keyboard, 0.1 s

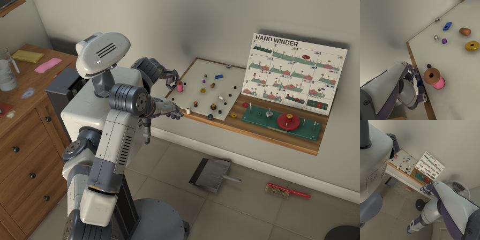R -127 729 722, -1 100 0, 53 0 85, 96, tips 15 -12 123, 21 106 124, 4 106 125, -13 107 122, -28 104 102. L -139 1191 1466, 8 100 -4, -46 0 -89, 8, tips 18 -30 106, 18 -63 108, 6 -45 63, -10 -43 56, -22 -42 51. Base. Camera 1186, -6 70 71, 100 9 0

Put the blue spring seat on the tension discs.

L> d3 r12 x8
